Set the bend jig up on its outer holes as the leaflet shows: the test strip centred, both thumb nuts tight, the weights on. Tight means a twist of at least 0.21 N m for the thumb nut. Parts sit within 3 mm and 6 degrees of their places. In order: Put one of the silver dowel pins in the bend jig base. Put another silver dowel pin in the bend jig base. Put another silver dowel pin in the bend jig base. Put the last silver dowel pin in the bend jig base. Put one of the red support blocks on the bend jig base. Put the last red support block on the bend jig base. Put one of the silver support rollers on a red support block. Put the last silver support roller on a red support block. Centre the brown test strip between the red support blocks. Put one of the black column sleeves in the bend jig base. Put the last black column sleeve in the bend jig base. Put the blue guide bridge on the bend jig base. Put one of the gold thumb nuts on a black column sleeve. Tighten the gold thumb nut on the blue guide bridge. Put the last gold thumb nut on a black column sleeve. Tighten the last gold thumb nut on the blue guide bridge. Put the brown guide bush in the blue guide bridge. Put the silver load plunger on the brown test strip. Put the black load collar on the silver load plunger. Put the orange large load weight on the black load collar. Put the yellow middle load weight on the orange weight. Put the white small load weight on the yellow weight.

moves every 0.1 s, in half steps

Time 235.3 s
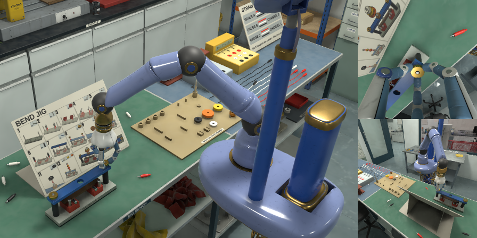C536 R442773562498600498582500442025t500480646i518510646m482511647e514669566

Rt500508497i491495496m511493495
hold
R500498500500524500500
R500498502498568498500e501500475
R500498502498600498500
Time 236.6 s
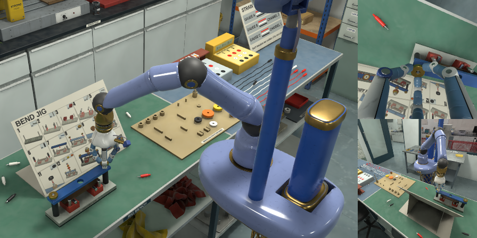C536 R443774562498600498415497448024t500481646i519510646m483511646e514671551

R498498502498610498500e501512467
R498498502498610498500
R498498502498610498500
R498498502498610500500i484495492m512490492
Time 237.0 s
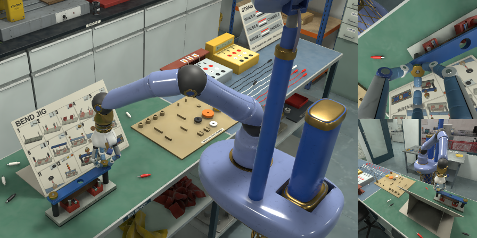C536 R443774561498600498404499527024t500480646i519509646m484510646e514674544

R498498502498612500500e501516469
R499498504498610498500
R499498504498610498500
R499498504498612500500e500518471
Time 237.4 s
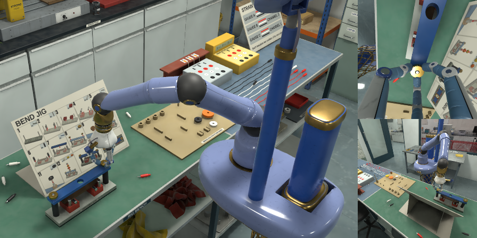C536 R443774561498600497454502589024t500480646i518509645m483509645e514678538

R499498504498610500500
R499496504498610498500
R499496504498610498500t500513494i487495494m514492493e500522473
R501496504498610500500
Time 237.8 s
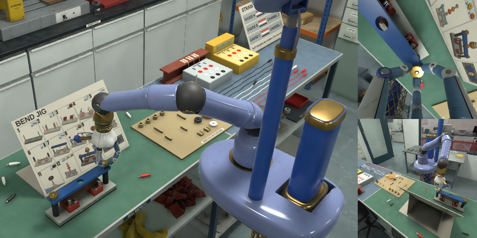C536 R443774561498600497534503594024t500480646i516510645m482509646e514682533

R501498504498610500500
R499498504498612498500e500524480
R499496504498612498500
R501496504498610498500
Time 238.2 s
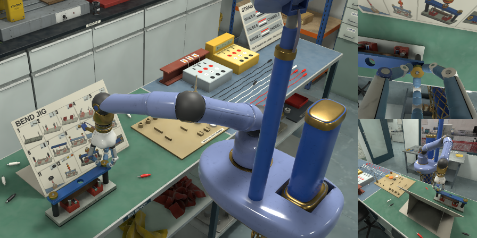C536 R443775561498600498588503548024t500481646i516510645m481510646e514687528

R501498504496610499500i489493494m516491492e498524480
R500498502498586500500
R500496502500542500500
hold
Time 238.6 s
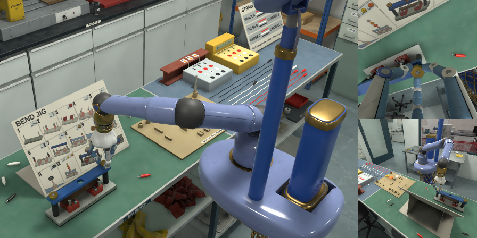C536 R443775562498600497599502490024t500481646i517510645m482511646e514690525

Rt500510496i490494495m513491494
Rt500511495i488493494m514490492
Rt500506497i494496497m508495496
R500496502500500500500t500500499i499500500m501500500
Rt500499500i501500500m499500500
Rt500498500i501501500m499501500
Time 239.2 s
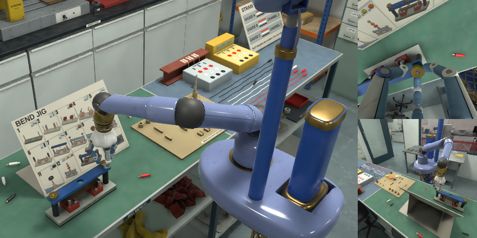C536 R443774562498600498599502490027t500480646i518511646m480512647e513690525

Rt500498500i502501499m499500499
Rt500497500i502501500m499501499
Rt500496500i503502500m497502499
Rt500497500i502501500
Rt500497500i502501500m498501500
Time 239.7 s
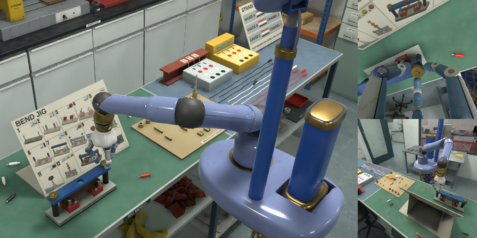C536 R443774562498600498599502490035t500475646i521513646m477514646e513690525

Ri502501500
R500500500500476500500i502501501
R500500500502432502500
R500498500502400502500t500499501
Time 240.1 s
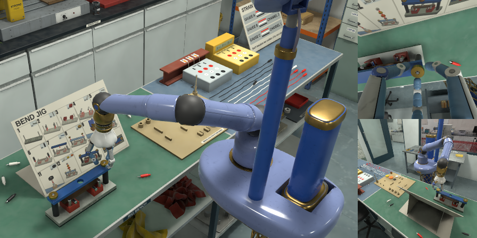C536 R443774562498600498597503523038t500474646i523514646m476514646e514689526

R502498502504392501500i501500500e502480516
R500500502504390501500t500499500
R500500500502390502500
R500498502502390502500e502480520
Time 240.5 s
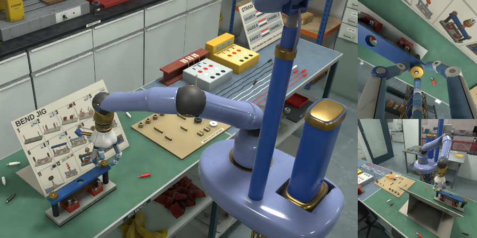C536 R443774562498600497550503587039t500473646i523514646m476514646e514684531

R502498502502390502500
R502498500504390501500
R500498500502390502500
R500500500502392502500e499482523
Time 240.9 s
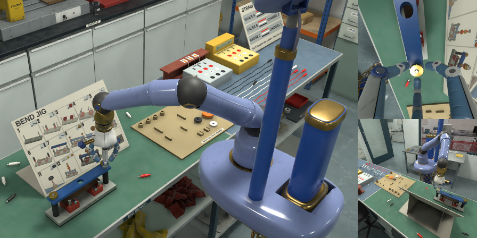C536 R443774562498600498480502598039t500473646i524514646m476514646e514679536

R500500500502392502500
R500500500504390501500
R500498502502390502500
R500498502502390502500e500486527
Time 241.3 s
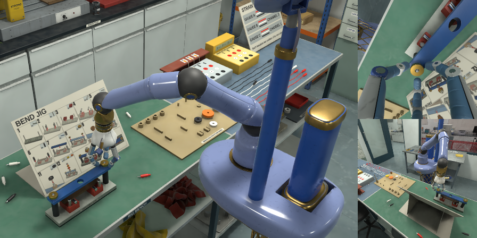C536 R443774562498600497410499543039t500473646i524514646m476514646e514675542

R500500500502390502500
R502500498502390502500
R500498500502390502500
R500498502504390501500e499490525
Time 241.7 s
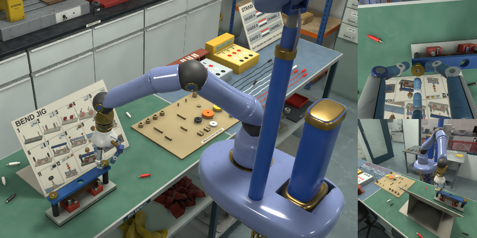C536 R443774562498600497404497473039t500473646i524514646m476514646e515672548

R500500500504392501500
R502500498502392502500
R502498500502390500500
R500498502502390502500e498494527
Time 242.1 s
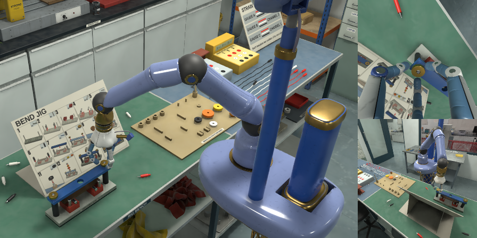C536 R443773562498600498454497411039t500473646i524514646m476514646e514670554

R500500500502392502500
R500500500502390502500
R500500500502390502500
R500500500502390502500e499496525
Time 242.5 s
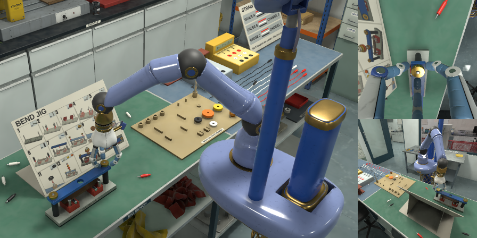C536 R443773562498600498543499410039t500473646i524514646m476514646e514669561

R502498500502392502500
R502498500502416502500
R500500500500458502500
hold
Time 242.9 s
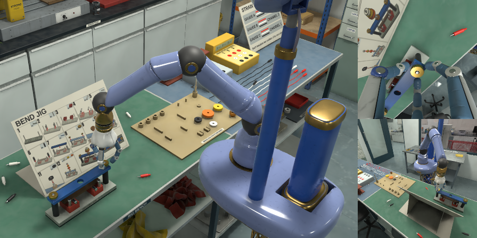C536 R443773562497600498581501441039t500473646i524514646m476514646e514668565

R500500500500500500500
hold
Rt500504500i496498500m503498500
R500502498
Rt500504500i496498500m503498500
